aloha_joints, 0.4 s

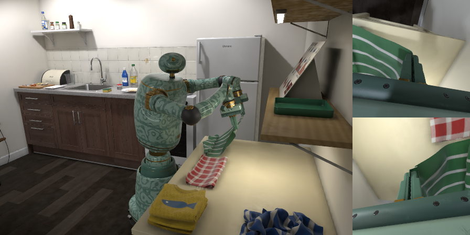R joints 97 36 -71 108 117 -124 20, 553 -151 951, 29 0 -96, -96 0 -29, 2. L joints 110 36 -86 107 115 -109 15, 557 140 956, 31 0 -95, 95 0 31, 2. Torso joints 215. Base. Camera 725 -1521 1392, -34 90 -27, 94 35 -2
[1.915, 0.634, -1.499, 1.870, 2.001, -1.902, 0.267, 0.02, 1.693, 0.633, -1.232, 1.887, 2.034, -2.168, 0.356, 0.02, 0.215, 0.000, 0.000, 0.000]

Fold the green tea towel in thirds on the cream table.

[2.077, 0.646, -1.449, 1.898, 2.036, -1.969, 0.304, 0.00, 1.861, 0.628, -1.188, 1.918, 2.094, -2.247, 0.425, 0.01, 0.215, 0.000, 0.000, 0.000]
